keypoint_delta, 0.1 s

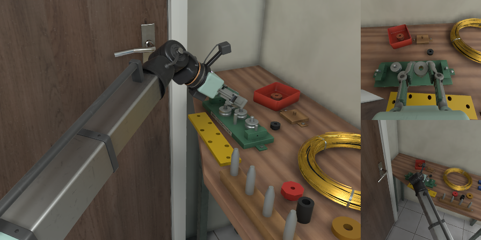R 146 426 855, 76 58 29, 35 0 -94, 34. Base. Camera 519, 0 50 87, 100 0 0

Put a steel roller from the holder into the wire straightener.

R496518499503500491496500509
